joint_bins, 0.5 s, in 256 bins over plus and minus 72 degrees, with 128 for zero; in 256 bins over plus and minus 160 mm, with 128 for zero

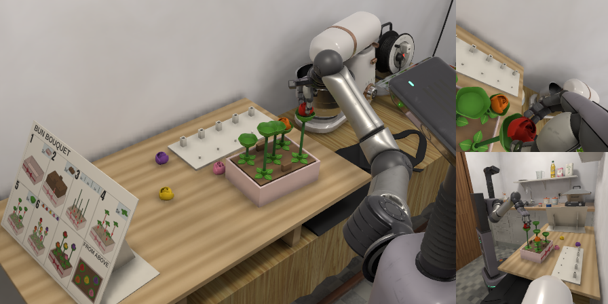R joints 116 130 111 82 -137 -94 26, 24 -715 367, 0 0 -100, -6 -100 0, 33, tips 13 16 104, 20 61 105, 5 61 106, -9 36 49. Torso joints 701. Base. Camera 501 516 1167, -17 -79 -59, -98 19 2

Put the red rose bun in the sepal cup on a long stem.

129 130 126 132 128 127 130 57 128 128 128 128 128 128 128 128 128 128 128 128 128 128 128 128
